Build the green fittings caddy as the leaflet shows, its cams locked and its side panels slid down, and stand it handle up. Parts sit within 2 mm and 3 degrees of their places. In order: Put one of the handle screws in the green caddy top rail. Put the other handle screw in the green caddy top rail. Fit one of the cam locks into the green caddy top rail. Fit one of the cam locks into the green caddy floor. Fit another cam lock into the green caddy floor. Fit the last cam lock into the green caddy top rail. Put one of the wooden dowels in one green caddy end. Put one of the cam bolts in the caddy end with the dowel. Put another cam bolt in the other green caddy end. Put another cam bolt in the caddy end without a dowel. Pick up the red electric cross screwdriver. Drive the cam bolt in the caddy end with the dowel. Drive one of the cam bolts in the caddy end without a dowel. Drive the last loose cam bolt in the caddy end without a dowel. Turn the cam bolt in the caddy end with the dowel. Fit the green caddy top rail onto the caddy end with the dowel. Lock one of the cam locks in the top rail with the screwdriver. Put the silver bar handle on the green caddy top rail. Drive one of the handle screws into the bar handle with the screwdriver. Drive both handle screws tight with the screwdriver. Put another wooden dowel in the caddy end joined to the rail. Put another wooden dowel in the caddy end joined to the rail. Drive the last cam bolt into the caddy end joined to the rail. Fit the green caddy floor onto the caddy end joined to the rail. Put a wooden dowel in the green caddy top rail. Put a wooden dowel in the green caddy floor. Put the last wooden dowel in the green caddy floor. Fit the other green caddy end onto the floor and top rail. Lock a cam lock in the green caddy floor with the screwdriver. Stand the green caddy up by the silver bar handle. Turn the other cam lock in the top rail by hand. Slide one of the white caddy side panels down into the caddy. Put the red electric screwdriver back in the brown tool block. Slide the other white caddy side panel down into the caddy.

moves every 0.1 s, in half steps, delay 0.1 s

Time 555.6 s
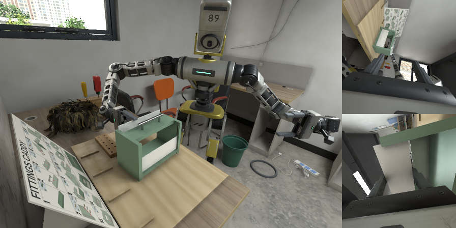C525 R471593406576500435500600500069e427556504 L616575396401501489500400496078e663590472

R500554500
R500552500
R499552499
R500548500e507520479
R499540501e506514483
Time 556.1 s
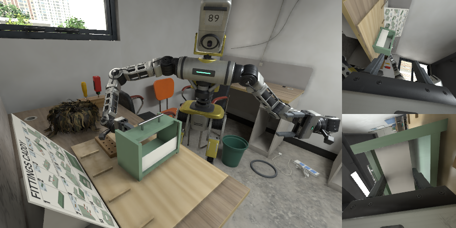C525 R471607406576500435500600500069e429562499 L616575396401501489500400496078e663590472

R500526500
R500514500
hold
hold
R499502501499500499510
R499500501
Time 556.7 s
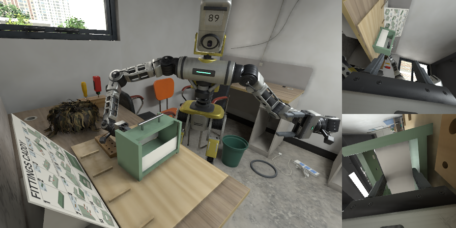C525 R471611406576501435499600500069e430564497 L616575396401501489500400496078e663590472

R499498501
R499498501500500497500
R494500503
R493500507
R490500510
